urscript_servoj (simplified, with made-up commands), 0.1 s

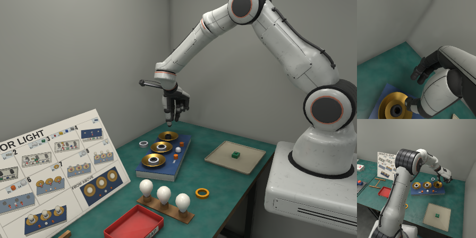R joints 15 40 90 -64 53 89, 675 -287 111, 1 1 -100, 12 -99 -1, 46, tips 21 33 176, 34 100 178, 9 100 178, -14 57 94, -31 56 85. Torso joints 576. Base. Camera 151 775 594, 39 -84 -37, -91 -41 -1
servoj([0.2704, 0.7022, 1.5776, -1.1233, 0.9210, 1.5552])
rq_move(169)
set_thumb([0.021, 0.033, 0.176])
set_index([0.034, 0.100, 0.178])
set_middle([0.009, 0.100, 0.178])
set_ring([-0.014, 0.057, 0.094])
set_little([-0.031, 0.056, 0.085])
set_torso([0.576])
set_base([0.000, 0.000, 0.0000])

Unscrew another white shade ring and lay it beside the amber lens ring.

servoj([0.2691, 0.7293, 1.5329, -1.1206, 1.1313, 1.6519])
set_thumb([0.022, 0.032, 0.176])
set_middle([0.009, 0.101, 0.178])
set_ring([-0.014, 0.057, 0.093])
set_little([-0.030, 0.056, 0.084])
set_base([0.000, 0.000, -0.0003])
